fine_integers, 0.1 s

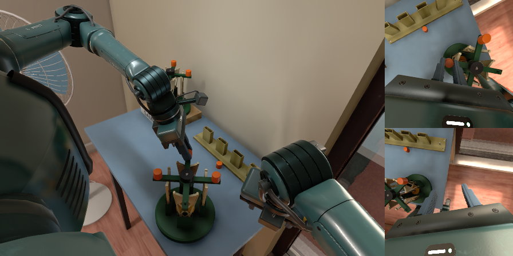R 404 -187 1024, 34 12 -93, 34 -94 0, 60. L 401 64 984, 28 -25 -93, -67 -75 0, 19. Base. Camera 120 -270 1430, 51 58 -64, 77 -63 4
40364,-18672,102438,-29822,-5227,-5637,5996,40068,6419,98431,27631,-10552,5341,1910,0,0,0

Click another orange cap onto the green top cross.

40592,-18679,102409,-29818,-5238,-5605,5996,40085,6502,97700,27772,-10536,4881,954,6,-18,0
